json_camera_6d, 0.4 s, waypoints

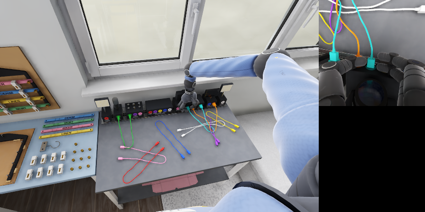R 225 26 1202, 10 67 73, -96 27 -11, 25, tips 0 -24 158, 15 23 160, -15 23 159. Base. Head -16 49. Camera 961, 3 -66 -75
{"arm": {"position": [0.225, 0.026, 1.202], "rotation": [0.270, 0.689, -0.672, -0.958, 0.266, -0.111], "gripper": 0.025, "thumb": [0.000, -0.024, 0.158], "index": [0.015, 0.023, 0.160], "middle": [-0.015, 0.023, 0.159]}, "base": [0.000, 0.000, 0.000], "head": [-0.284, 0.851]}

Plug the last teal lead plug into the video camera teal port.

{"arm": {"position": [0.232, 0.034, 1.166], "rotation": [0.286, 0.688, -0.666, -0.953, 0.276, -0.125], "gripper": 0.035, "thumb": [0.000, -0.031, 0.159], "index": [0.015, 0.026, 0.160], "middle": [-0.015, 0.027, 0.160]}, "base": [0.000, 0.000, 0.000], "head": [-0.284, 0.851]}
